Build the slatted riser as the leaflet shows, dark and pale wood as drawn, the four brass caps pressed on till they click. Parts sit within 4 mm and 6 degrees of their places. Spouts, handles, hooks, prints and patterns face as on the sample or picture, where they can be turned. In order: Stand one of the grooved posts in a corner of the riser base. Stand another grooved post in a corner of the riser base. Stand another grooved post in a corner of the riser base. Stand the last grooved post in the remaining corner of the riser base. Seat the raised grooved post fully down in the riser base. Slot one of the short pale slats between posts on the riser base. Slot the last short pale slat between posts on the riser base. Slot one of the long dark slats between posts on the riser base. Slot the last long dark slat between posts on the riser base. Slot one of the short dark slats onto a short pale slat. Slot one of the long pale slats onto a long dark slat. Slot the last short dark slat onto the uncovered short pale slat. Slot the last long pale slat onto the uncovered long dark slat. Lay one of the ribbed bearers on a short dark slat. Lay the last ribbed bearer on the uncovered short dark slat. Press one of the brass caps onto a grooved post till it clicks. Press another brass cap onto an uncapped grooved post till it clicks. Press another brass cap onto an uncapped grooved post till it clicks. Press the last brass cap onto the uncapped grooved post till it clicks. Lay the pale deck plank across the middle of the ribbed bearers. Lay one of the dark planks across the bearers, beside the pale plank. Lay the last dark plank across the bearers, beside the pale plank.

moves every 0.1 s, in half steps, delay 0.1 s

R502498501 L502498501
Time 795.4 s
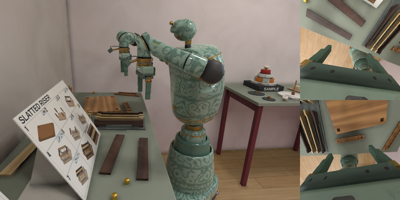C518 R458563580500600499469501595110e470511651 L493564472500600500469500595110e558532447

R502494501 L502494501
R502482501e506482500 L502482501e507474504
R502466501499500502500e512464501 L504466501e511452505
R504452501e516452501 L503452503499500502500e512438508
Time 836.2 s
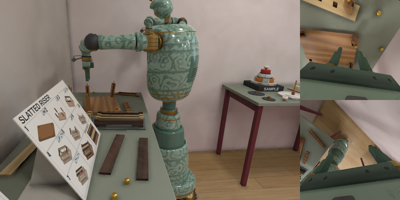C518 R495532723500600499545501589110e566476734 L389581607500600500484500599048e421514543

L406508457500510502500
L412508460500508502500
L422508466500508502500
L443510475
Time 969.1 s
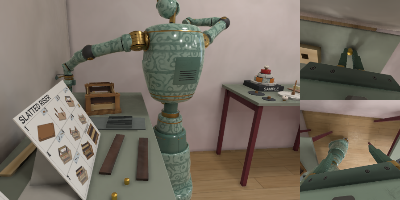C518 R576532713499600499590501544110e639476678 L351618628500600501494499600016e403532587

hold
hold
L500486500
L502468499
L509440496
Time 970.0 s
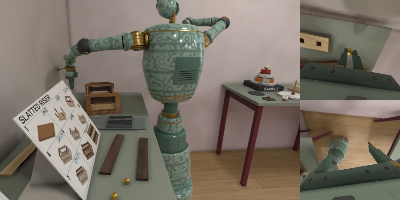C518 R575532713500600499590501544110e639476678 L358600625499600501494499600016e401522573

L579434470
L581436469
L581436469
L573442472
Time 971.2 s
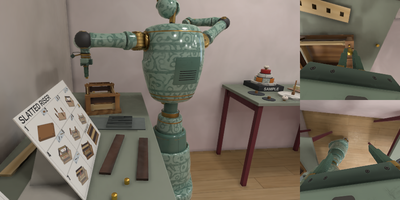C518 R575532713499600499590501544110e639476678 L388576613500600501494499600016e408511543

hold
L501512497
L501526497
L501534497
L499532498
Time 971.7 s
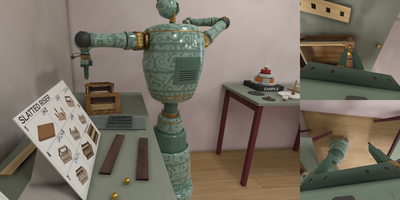C518 R576532712499600499590501544110e639476678 L388579613500600501494499600016e408511544

L501528497
L502520499
L500512500
L500506500
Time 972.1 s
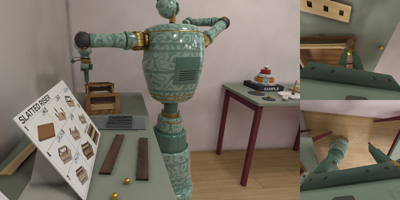C518 R576532712499600499590501544110e639476678 L388585613500600501494499600016e408512544

hold
hold
hold
hold
L502500499500500500514
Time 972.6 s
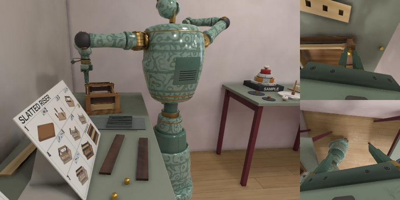C518 R576532712499600499590501544110e639476678 L388586613500600501494499600016e408512545

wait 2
L500498500
hold
L500488500
L500480500
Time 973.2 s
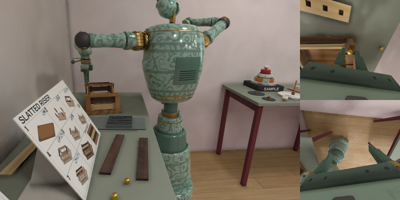C518 R576532712499600499590501544110e639476678 L388586613500600501494499600030e408512545

L502484499
L500490500500500500470
L500496500
L500502500
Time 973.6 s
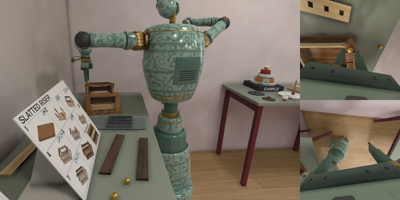C518 R576532712499600499590501544110e639476678 L388583613500600501494499600019e408512544

L502510499
L500518500
L500524500
L502528499
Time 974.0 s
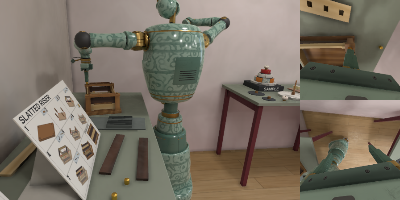C518 R576532712499600499590501544110e639476678 L388585613500600501494499600000e408512545

L501530497
L498532497
hold
L499534498
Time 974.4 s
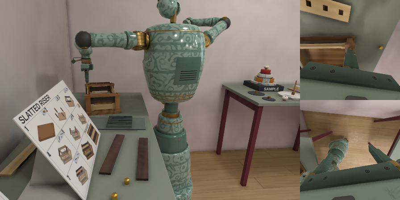C518 R576532712499600500590501544110e639476678 L389585613499600501494499600000e408512545

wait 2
L499518498
L497502502
L496480522
L497464548
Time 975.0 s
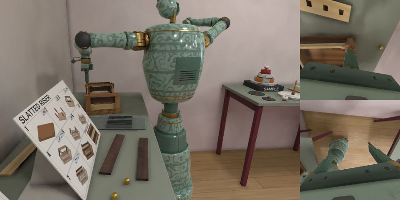C518 R576532712499600499590501544110e639476678 L389585613500600501494499600000e408512545

L499484573
L497522592
L496544597
L495548595500500500540
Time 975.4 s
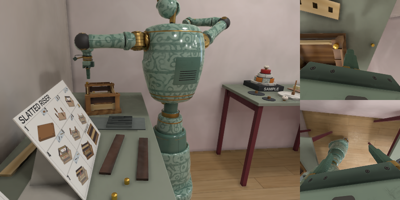C518 R576532712499600500590501544110e639476678 L388583628500600501494499600000e403515557

L496548597501500502540
L498548596501500502540
L495548585501500502540e504524591
L496548573503500501533
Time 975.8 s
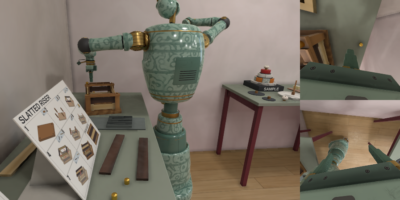C518 R576532712499600500590501544110e639476678 L387594648501600500494500600009e401522579

L495540547
L499534523501500502500
L500522507
L499510503
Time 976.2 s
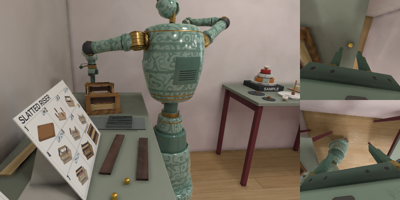C518 R575532713499600499590501544110e639476678 L387602659501600500494500600042e403526591

hold
L499502498
hold
hold
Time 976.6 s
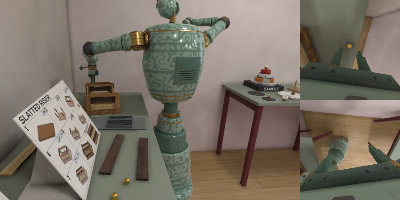C518 R576532713499600499590501544110e639476678 L387604660500600501494499600042e403527592

hold
L502510499
L502524499
L502542499
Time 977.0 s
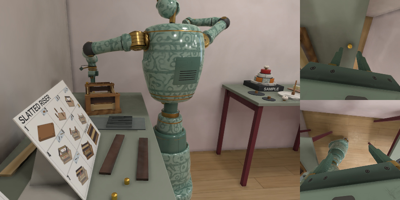C518 R576532713499600499590501544110e639476678 L387606660500600501494499600042e403527592

L500552500
L502548499
L502534499
L500518500
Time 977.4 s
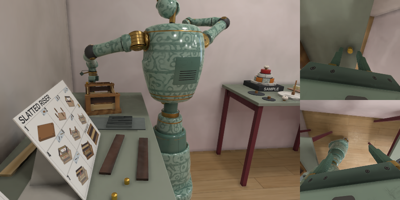C518 R575532713499600499590501544110e639476678 L387616660500600500494500600042e405532594

L500508500
hold
hold
L499498498500500500460
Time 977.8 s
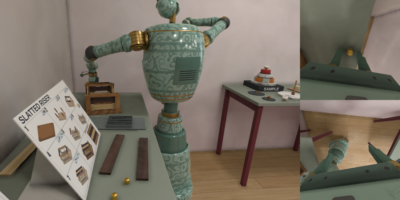C518 R576532713499600499590501544110e639476678 L387618660500600501494499600042e405533595

L500498500500500500460
L500498500500500500478
hold
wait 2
L502484499
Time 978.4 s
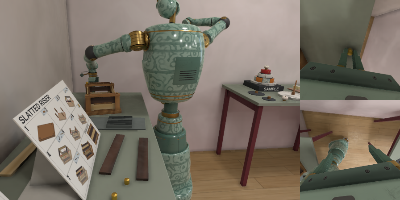C518 R576532713499600499590501544110e639476678 L387617660500600501494499600016e405533595

L503466498
L512442492
L522424483
L542422466
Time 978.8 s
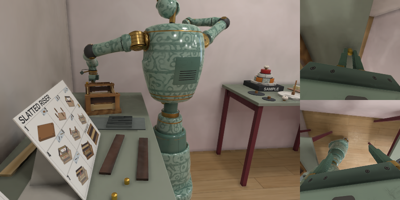C518 R575532713499600499590501544110e639476678 L388611659500600501494499600016e404530592

L562432453
L574440445
L577444443
L577448443
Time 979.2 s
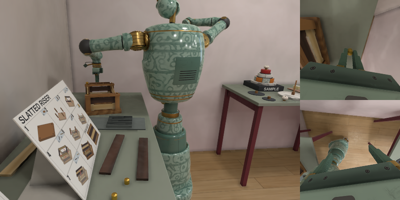C518 R576532713499600499590501544110e639476678 L399596650499600501494499600016e401522579

L576448441
L578448440
L577450443
L570454447
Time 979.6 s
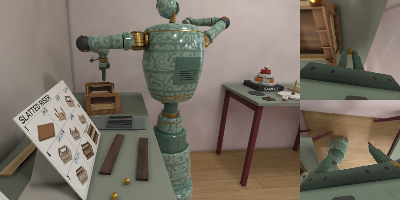C518 R576532713499600499590501544110e639476678 L415585638499600501494499600016e401517566

L562460453
L550472463
L535486474
L519496485
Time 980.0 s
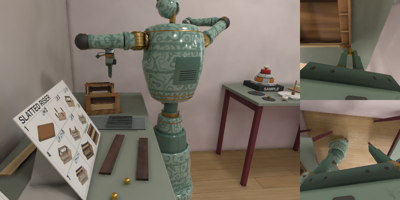C518 R576532712499600499590501544110e639476678 L428576628500600501494499600016e403514559

hold
L502502499
hold
hold
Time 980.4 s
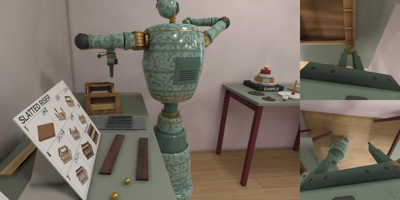C518 R576532713499600499590501544110e639476678 L430576626500600500494500600016e403514559

hold
L499512498
L498526497
L498536497
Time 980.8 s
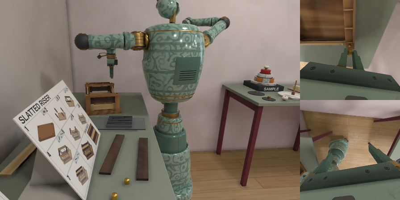C518 R576532713499600499590501544110e639476678 L430578626500600500494500600016e403514559

L499536498
L502528499
L502520499
L500512500
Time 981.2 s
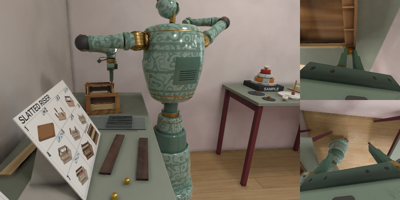C518 R576532713499600499590501544110e639476678 L430585626500600500494500600016e403516559

L500506500
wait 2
L500500500
hold
L500500500500500500514
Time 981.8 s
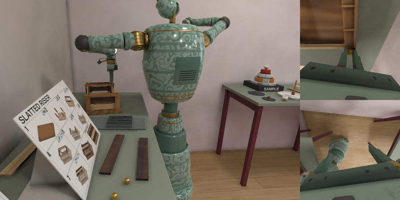C518 R576532712499600499590501544110e639476678 L430587626500600500494500600016e403517559

hold
hold
hold
L501498497
L502492499
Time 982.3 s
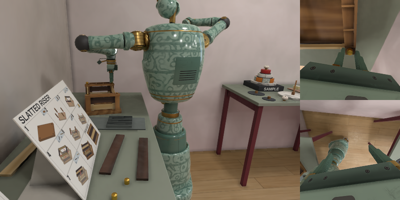C518 R576532713499600499590501544110e639476678 L430587626500600500494500600030e403517560

L502486499
L500484500
L500486500
L500490500
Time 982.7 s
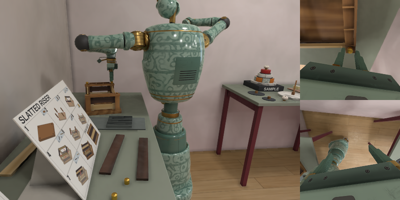C518 R576532713499600499590501544110e639476678 L430584626500600500494500600030e403516559

L502494499500500500470
hold
L500502500
L500510500
